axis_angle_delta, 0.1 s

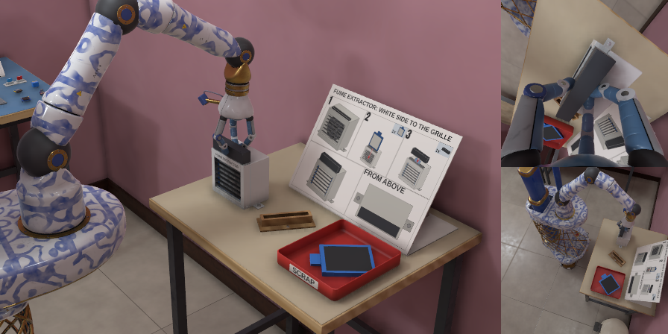R 544 30 930, -8 -1 -100, 99 14 -8, 18, tips 0 -24 146, 7 12 141, -6 11 141. Base. Camera -270 -1384 1736, 46 75 -47, 85 -52 0

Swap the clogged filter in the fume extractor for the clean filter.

position: 0.0 0.0 -0.7; gripper: 0.3; thumb: 0.0 2.9 -1.5; index: -1.6 -1.7 -1.4; middle: 1.6 -1.8 -1.4
base: 0.0 0.0 0.0
